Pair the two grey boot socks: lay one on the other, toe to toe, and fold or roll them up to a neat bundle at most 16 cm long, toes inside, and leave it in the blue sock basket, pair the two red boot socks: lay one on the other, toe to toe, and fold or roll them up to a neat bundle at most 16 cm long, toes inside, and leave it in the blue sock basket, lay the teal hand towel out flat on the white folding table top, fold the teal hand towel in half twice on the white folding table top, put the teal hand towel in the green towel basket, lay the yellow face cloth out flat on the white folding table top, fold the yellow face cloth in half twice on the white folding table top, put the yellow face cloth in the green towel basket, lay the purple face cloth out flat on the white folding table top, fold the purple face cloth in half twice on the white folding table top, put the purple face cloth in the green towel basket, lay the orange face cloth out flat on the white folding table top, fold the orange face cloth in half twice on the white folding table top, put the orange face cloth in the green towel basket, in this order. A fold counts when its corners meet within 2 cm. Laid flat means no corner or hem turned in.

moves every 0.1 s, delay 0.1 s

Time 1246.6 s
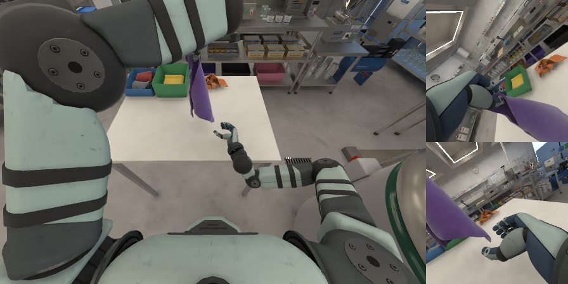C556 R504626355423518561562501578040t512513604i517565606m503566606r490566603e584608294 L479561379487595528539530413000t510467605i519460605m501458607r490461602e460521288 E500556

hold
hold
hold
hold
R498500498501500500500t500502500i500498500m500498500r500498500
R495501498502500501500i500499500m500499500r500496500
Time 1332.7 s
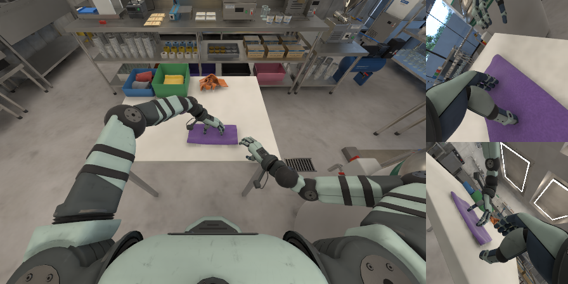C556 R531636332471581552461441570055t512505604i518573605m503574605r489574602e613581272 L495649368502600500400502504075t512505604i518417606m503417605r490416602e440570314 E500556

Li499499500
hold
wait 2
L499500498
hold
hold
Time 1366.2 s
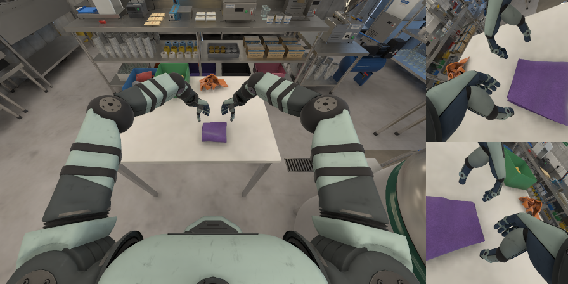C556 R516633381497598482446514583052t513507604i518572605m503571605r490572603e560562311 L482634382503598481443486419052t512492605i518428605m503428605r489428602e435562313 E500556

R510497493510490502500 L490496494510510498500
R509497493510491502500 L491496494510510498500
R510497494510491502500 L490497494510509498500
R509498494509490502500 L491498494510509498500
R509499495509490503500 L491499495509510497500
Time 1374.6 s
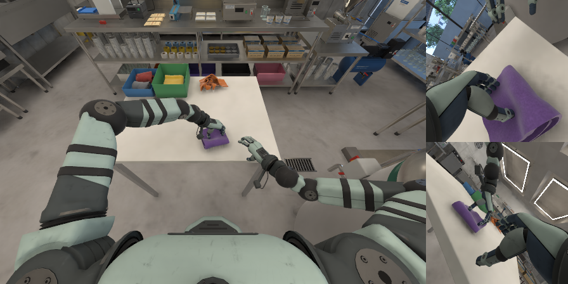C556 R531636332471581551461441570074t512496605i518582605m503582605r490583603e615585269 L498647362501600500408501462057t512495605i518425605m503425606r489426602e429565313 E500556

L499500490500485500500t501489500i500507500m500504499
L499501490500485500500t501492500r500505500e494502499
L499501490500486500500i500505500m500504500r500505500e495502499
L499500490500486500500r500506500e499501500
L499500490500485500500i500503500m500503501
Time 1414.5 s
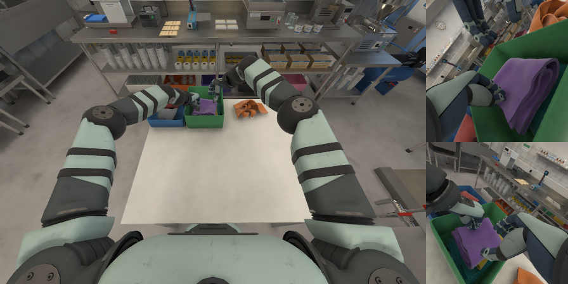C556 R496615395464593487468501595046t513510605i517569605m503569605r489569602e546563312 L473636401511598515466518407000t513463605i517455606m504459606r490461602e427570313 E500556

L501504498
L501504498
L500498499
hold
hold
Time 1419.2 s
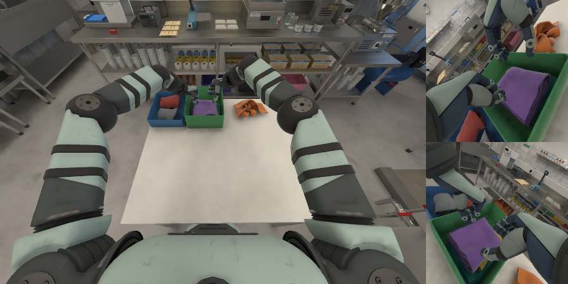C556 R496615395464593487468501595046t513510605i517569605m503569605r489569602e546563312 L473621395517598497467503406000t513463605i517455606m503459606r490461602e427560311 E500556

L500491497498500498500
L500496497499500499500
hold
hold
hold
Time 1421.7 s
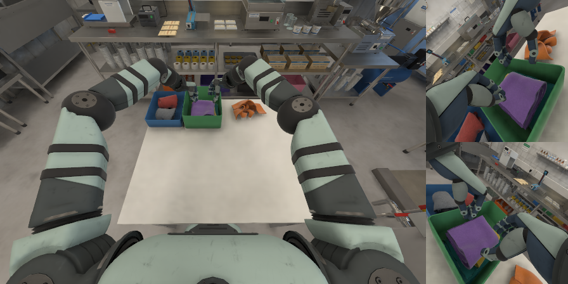C556 R497615395465593487468501595046t513510605i517569605m503569605r489569602e547563312 L474617394520598494467501406000t513463605i517455606m503458605r490458602e428558311 E500556

B504444501
B505439500
B505437500
B504440501
B504446501
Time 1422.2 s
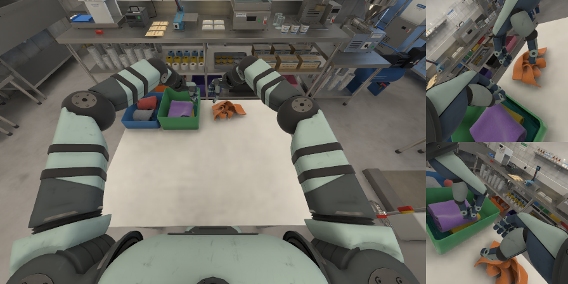C556 R496615395464593487468501595046t513510605i517569605m503569605r489569602e543563312 L473617394520598494467501406000t513463605i517455606m503458605r490458602e424558311 E500556

B503456500
B502468500
B501482500
hold
hold
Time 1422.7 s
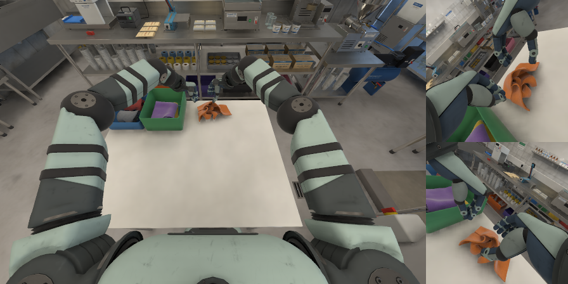C556 R495615395464592487468500595046t513510605i517569605m503569605r489569602e544563312 L472617394519598494467500406000t513463605i517455606m503458605r490458602e425558311 E500556

hold
hold
hold
hold
hold
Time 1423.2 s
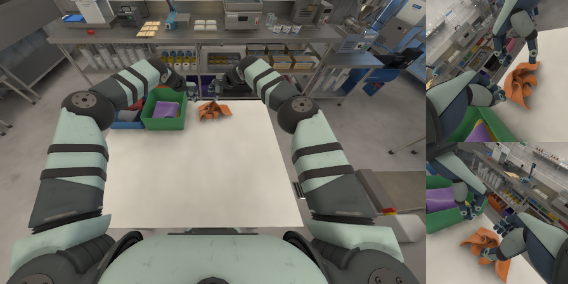C556 R496615395464593487468501595046t513510605i517569605m503569605r489569602e546563312 L473617394520598494467501406000t513463605i517455606m503458605r490458602e427558311 E500556

hold
hold
hold
hold
hold
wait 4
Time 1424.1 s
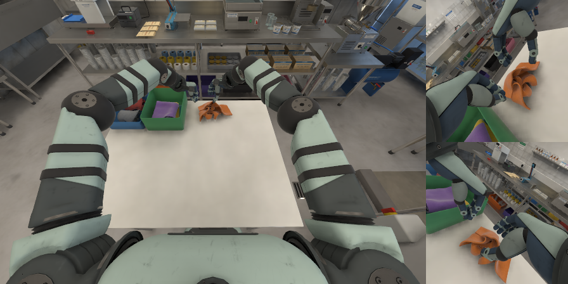C556 R496615395464593487468501595046t513510605i517569605m503569605r489569602e546563312 L473617394520598494467501406000t513463605i517455606m503458605r490458602e427558311 E500556

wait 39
R501500498502500500500t500503500i500497500m500497500r500497500 L500500498502500500500t500498499i500502499m500500499r500499500
R501502499504500499500t500505500i500495500m500495500r500495500 L500501497503500500500t500505500i500495500m500493500r499492501
R501505500507501499500m500495500r500495500 L499502495506501500500t500516500i500486500m500485500r500488501
R501507501511502498500t500504500m500498500 L499503494509501499500t500521500i500483500m500481502r500485500
R501509502514502498500t501515497i500492499m500496499 L498504493512501499500t500517500i500486500m500487500
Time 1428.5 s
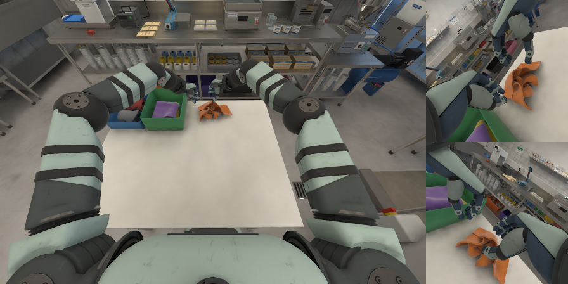C556 R496616396466594495469494595037t513514605i517564605m503564605r489564602e550564312 L472618394520598500466507406011t513472605i518448606m503449605r489449603e424558310 E500556

R501510503515501498500t500502500i500498500m500499500 L498505492514501499500m500491500r500492499
R501510504516501497500t499498500i500501500 L498506492514501499500r500493500
R501510505516502497500t499493501 L498506493514501499500r500495500
R501511505516502498500i500502500 L498505493514501499500
R501511505517502498500 L499505493514501499500
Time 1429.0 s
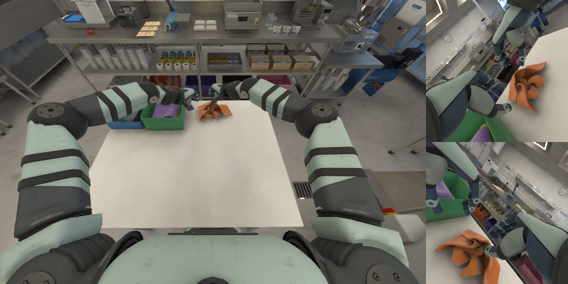C556 R497622400471593522470469590034t513516605i517563605m503563605r489564602e560568312 L471621391521595524465530411035t512485605i518437606m503437605r490437602e410561306 E500556

R501511504517501497500 L499506493514501499500
R501511504516501497500 L498506493514501498500
R501510504514502498500 L498506493512501499500
R500508503513502498500 L499504494510501499500
R501505502509501499500e497513500 L500503496508500499500
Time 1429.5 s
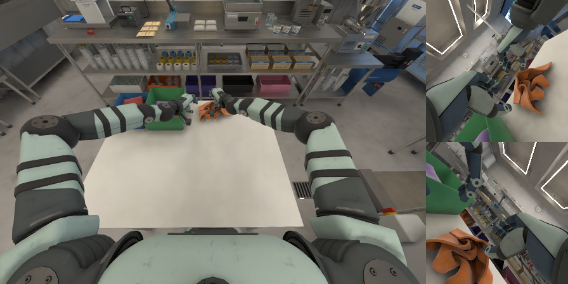C556 R498627404477585548471447579035t512516605i517563605m503563605r489564602e562575312 L470624389523586545464551422036t512485605i518437606m503437605r490436602e402568303 E500556

R501503501506500500500e498513500 L500502497505500499500
R502501500503500500500
L500499498501500500500
hold
L500499499
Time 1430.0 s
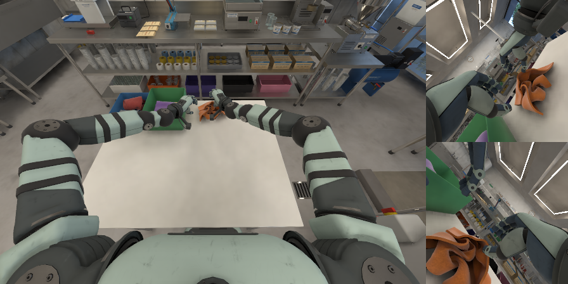C556 R498629405478581555470441575035t512516605i517563605m503563605r489564602e562579312 L470625388524583550465556425036t512485605i518437606m503437605r490436602e401570302 E500556

hold
hold
R500499500 L501499499
R500499501 L502499500
hold
hold
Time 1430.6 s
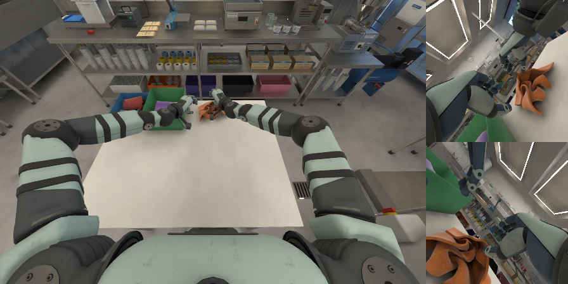C556 R498628405478581555470441575035t512516605i517563605m503563605r489564602e562579312 L470625389524583550465556425036t512485605i518437606m503437605r490436602e401570302 E500556

hold
R501501499501500500500
R501504500502499501500
R500508501503499501500
R500510503504499502500
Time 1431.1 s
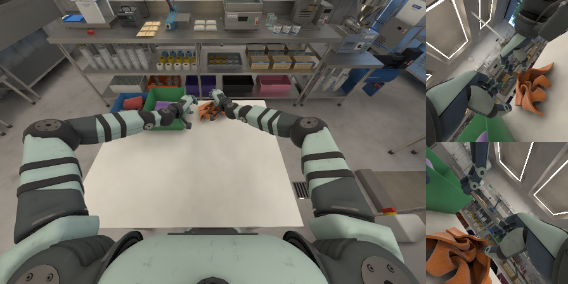C556 R498630406477580556470440574035t512516605i517563605m503563605r489564602e562580312 L470625389524583550465556425036t512485605i518437606m503437605r490436602e401570302 E500556

R498510505503499502500
R497510506502498501500
R497508507
R497507507501499500500
R497504506
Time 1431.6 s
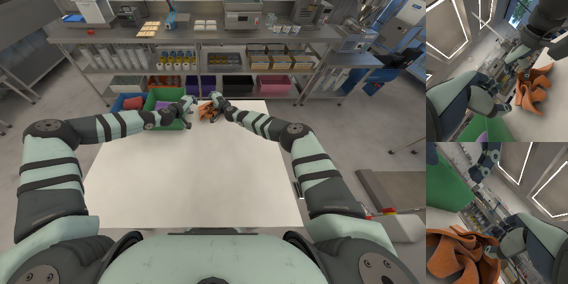C556 R496635410475577558470437571035t512516605i517563605m503563605r489564602e556586312 L470625389524583550465556425036t512485605i518437606m503437605r490436602e401570302 E500556

R498503504501500500500
hold
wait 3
Rt500502500i500499500m500498500r500498500
Rt500506500i500495500m500495500r500495500
Rm500495500
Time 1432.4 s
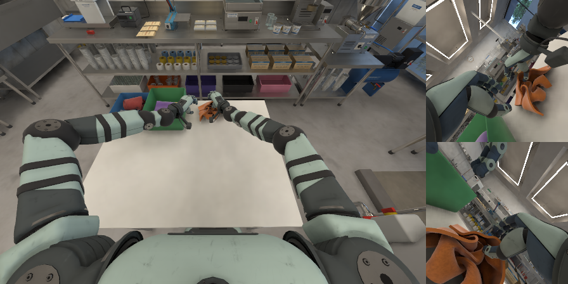C556 R495637412475577559469436570035t512516605i517563605m503563605r489563602e552589312 L470625389524583550465556425036t512485605i518437606m503437605r490436602e401570302 E500556

Rt500505500i500495500m500495500r500495500
Rt500505500i500495500m500495500r500495500
Rt500504500i500496500m500495500r500495500
Rt500504500i500495500m500495500r500495500
Rt500504500i500495500m500495500r500495500
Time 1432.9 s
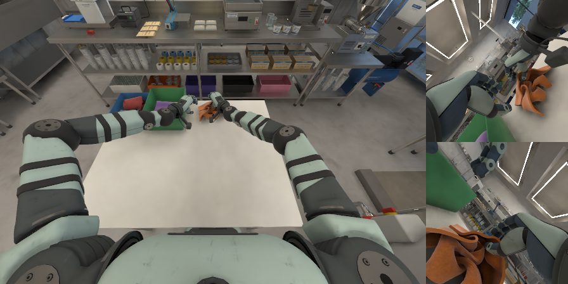C556 R496637412475577559469436570019t513524605i517556605m504555605r489556602e552589312 L470625389524583550465556425036t512485605i518437606m503437605r490436602e401570302 E500556

Rt500505500i500495500m500495500r500495500
Rt500505500i500495500m500495500r500495500
Rt500505500i500495500m500494500r500495500
Rt500505500i500495500m500494500r500495500
Rt500505500i500495500m500494500r500495500
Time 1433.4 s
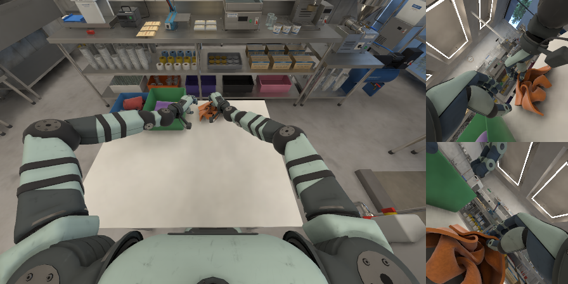C556 R496637412475577559469436570005t513530605i517549605m504547606r489548602e552589312 L470625389524583550465556425036t512485605i518437606m503437605r490436602e401570302 E500556

Rt500506500i500494500m500494500r500495500
Rt500508499i500494499m500493499r500495500
Rt500506499i500493498r500495500
Rt501510497i500495498m500494497r500496500
Rt501517495i499492497m501493496
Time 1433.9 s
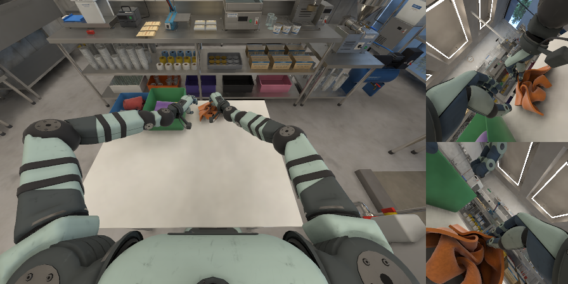C556 R496637412475577559469436570001t512530606i518544606m503544608r489541602e552589312 L470625389524583550465556425036t512485605i518437606m503437605r490436602e401570302 E500556

Rt502524492i499489496m501491495
Rt502525491
Ri499488495m501490495
Rt502524491i498488495m502490495
Rm502490495
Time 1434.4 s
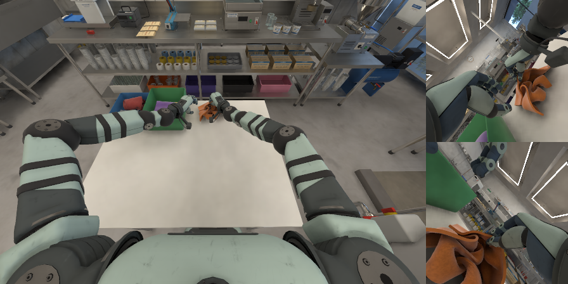C556 R496637412475577559469436570000t513532606i519543606m502543607r489538602e552589312 L470625389524583550465556425036t512485605i518437606m503437605r490436602e401570302 E500556

Rt501524491
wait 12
R501496499500500501500
R501494499499499502500
R503489498498499503500
R504485498497499504500
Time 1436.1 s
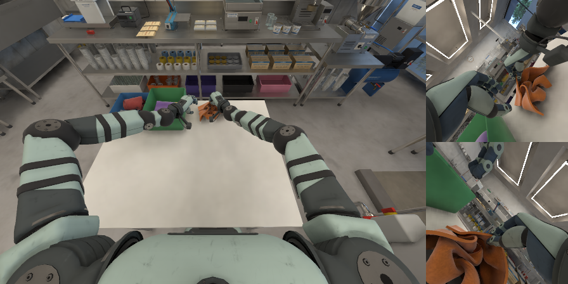C556 R495636412474577558470436571000t513533606i518544606m502543607r489538602e552588312 L470625389524583550465556425036t512485605i518437606m503437605r490436602e401570302 E500556

R505482498497499505500
R506482497496498505500
R508482497497498504500
R509482496497498504500
R510484496497498504500
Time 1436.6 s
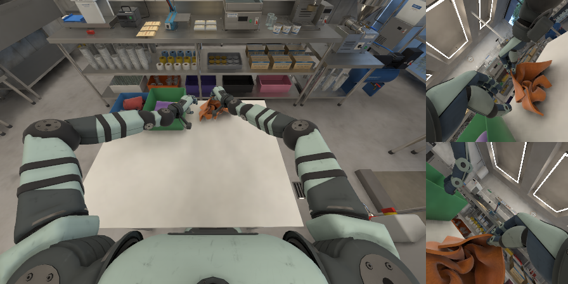C556 R498627411466577553473438573000t513533606i518544606m502543607r489538602e559582312 L470625389524583550465556425036t512485605i518437606m503437605r490436602e401570302 E500556

R511486496497498504500
R508489496
R505493497499499501500
R503497498
hold
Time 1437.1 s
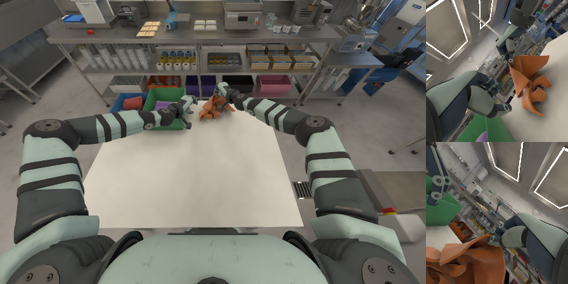C556 R501622410461578549474439575000t513533606i518544606m502543607r489538602e564578311 L470625389524583550465556425036t512485605i518437606m503437605r490436602e401570302 E500556

hold
hold
R501498496 L500499497
R502498493500500501500 L500499496500501499500
R503497489501500501500 L499498493500501498500
R504497484e515502496 L499498491500501498500
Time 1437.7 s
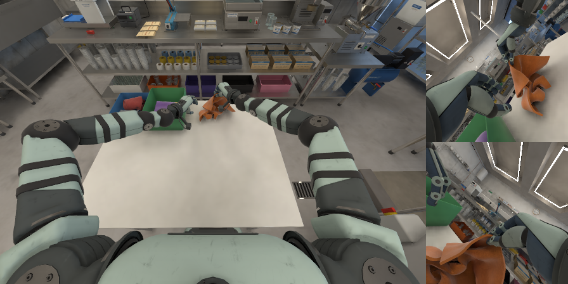C556 R502621408460577549475439575000t513533606i518544606m502543607r489538602e566578311 L470625388525583550465556425036t512485605i518437606m503437605r489436602e401570302 E500556

R505496480501501501500e518500495 L499497489500501497500e493505495
R506496478501501501500e519499494 L500496487500501496500
R505495478502500501500e517497494 L499497487500501496500
R505495477502500501500 L499497487501502496500
R505496477502500501500 L499498487500502496500
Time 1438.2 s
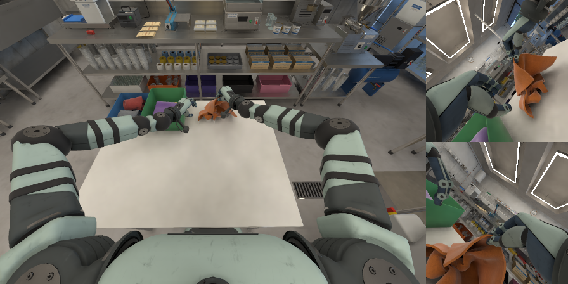C556 R504619398459575552476437574000t513533606i518544606m502543607r489538602e576577308 L470624382531581550467558426036t512485605i518437606m503437605r490436602e396572299 E500556

R505496478 L499497488500501496500
R505496480501500501500 L499497489500501496500
R504496483 L499498489500501496500
R503498487501500501500 L500498492
R502498492 L500499495500501499500
